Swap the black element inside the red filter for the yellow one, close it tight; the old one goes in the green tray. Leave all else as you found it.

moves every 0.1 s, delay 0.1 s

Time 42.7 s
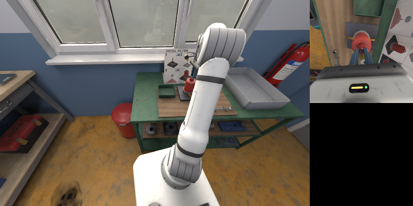C549 R570616414500600500478500598017e545533328

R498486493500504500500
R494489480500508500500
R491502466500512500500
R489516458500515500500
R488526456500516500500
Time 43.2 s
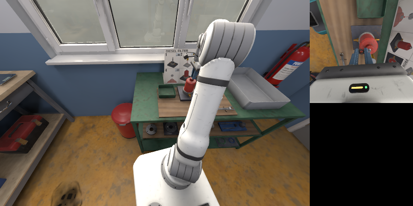C549 R567616402500600500494500600017e542527317

R489535459500517500500
R490540463500517500500
R492545468500517500500
R493547473500516501500
R494548479500516501500
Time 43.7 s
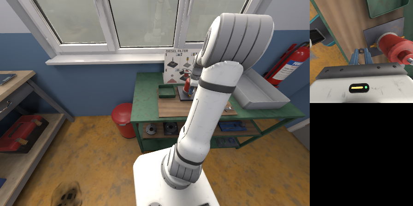C549 R562636384500600500523500597017e540524311

R496547484500515500500
R497542490500513500500
R498535495500511500500
R499526498500508500500
R500520499500505500500
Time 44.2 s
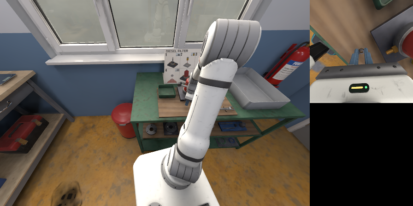C549 R561656379500600500544500590017e543528319

R500514500
R500511500500501500516
R500506500
hold
hold
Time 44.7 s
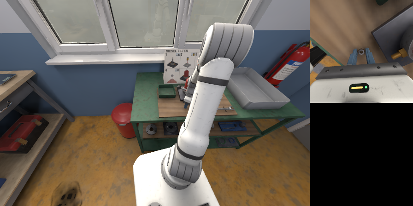C549 R561661379500600500546500589032e544530322

hold
hold
R500488499501505500500
R500474500503512499522
R501459504506522499500
R502452508508531500540
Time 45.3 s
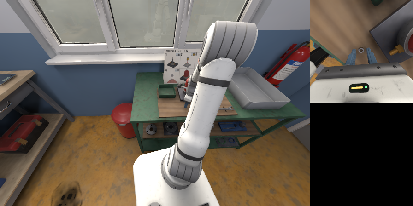C549 R561654379501600503555497583040e541526315

R504448514509536501537
R505447519509537501540
R506450525510537502540
R508454530510537504539
R509459534511536505500
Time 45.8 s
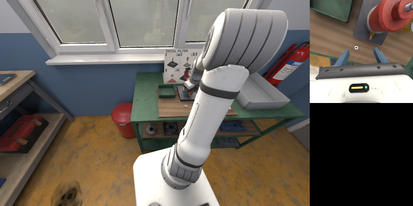C549 R563629389506598517593489534085e538521302

R510464537511534506500
R509473535510529506500
R509482532508524505500
R507492526506519504500
R505499519505514503500
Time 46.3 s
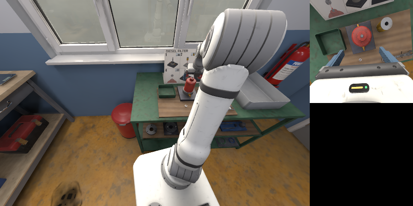C549 R568614406509595529598497481110e539523307

R503501510503507502500
hold
R500500500
hold
hold
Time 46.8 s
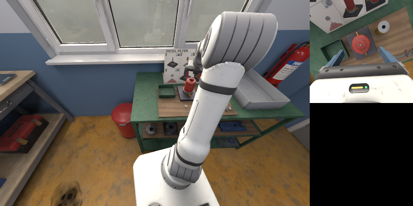C549 R569615409509594531596500472110e539523308

R501512504
R502525508500500500493
R503535511
R503533511500500500486
R503527508
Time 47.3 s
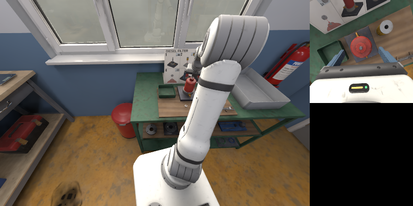C549 R569625412509595531596500472099e541526316

R502520507
R501511504
hold
hold
R500499499500500500460
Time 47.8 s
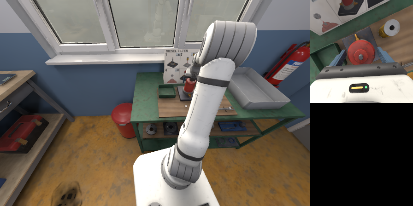C549 R570632415509595531596500472096e542528320

R500500500500500500460
R500500500500500500460
R500500500500500500460
R500500500500500500460
R500500500500500500490
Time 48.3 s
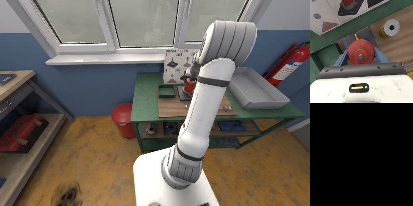C549 R570632415509595531596500472076e542528320

R500500500500500500490
R500500500500500500490
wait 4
R500493500
R500485500
R500474500
R500465499
R500459499
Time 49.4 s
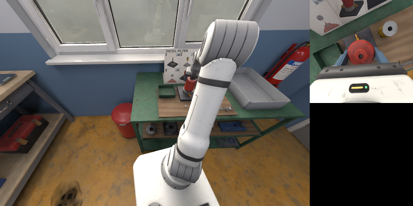C549 R570625415509595531596500472076e541527316

R500454499
R500453499
R502454499500501500500
R511463492500503500500
R523474485500505500500
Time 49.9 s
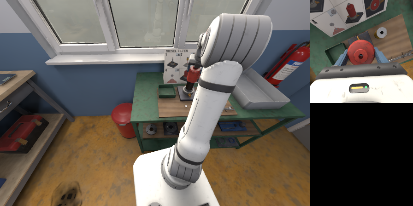C549 R571603415509595531596500471076e540523309

R534493477501508500500
R541511474500510500500
R542525472500510499500
R541530473500510499500
R538533474500509500500
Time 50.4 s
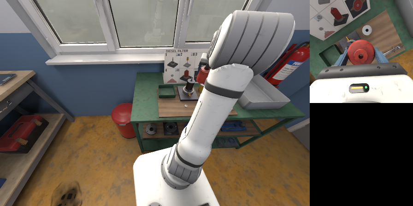C549 R589606403514594530591500458076e543522304

R535536477500509500500
R531541480500508500500
R526542483500506499500
R519539487500504500500
R512534491499503500500
